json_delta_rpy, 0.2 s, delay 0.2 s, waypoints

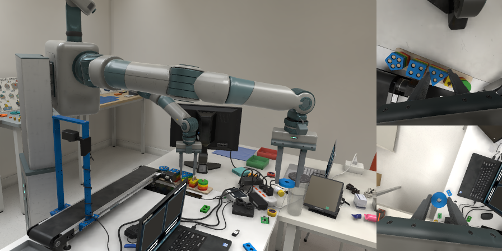R 493 -828 318, 0 0 -100, -65 76 0, 50. L 564 -162 65, 2 0 -100, 85 -53 2, 57. Base. Camera -286 -1400 732, 54 80 -26, 84 -55 5

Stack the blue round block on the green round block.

{"right": {"position": {"x": -0.3, "y": 0.4, "z": 0.1}, "rotation": {"roll": -0.1, "pitch": 0.0, "yaw": 0.3}, "grip": 0.31}, "left": {"position": {"x": -0.1, "y": -0.1, "z": 0.1}, "rotation": {"roll": -0.8, "pitch": 0.2, "yaw": -0.5}, "grip": 0.51}, "base": {"forward": 0.0, "left": 0.2, "turn_left": 0.0}}
